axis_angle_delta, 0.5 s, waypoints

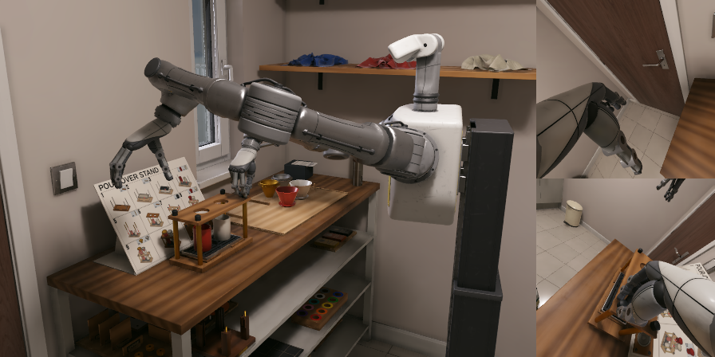R 625 -104 1045, 0 -1 -100, 22 98 -1, 10, tips 16 37 134, 26 63 136, 7 65 135, -11 46 60. L 677 410 1229, 0 0 -100, -71 -71 1, 104, tips 9 10 133, 25 -112 135, 7 -113 135, -11 -113 131. Base. Camera -7 1432 1564, 32 -91 -27, -94 -33 -1

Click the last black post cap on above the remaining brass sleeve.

right position: 0.0 0.0 0.0; gripper: 1.4; thumb: 0.0 -0.2 0.0; index: -0.1 0.2 0.0; middle: 0.0 0.2 0.0; ring: 0.0 -0.1 0.1
left position: 0.0 -0.1 0.0; rotation: 0.47 -0.64 -0.60 0.5
base: 0.0 0.0 0.0
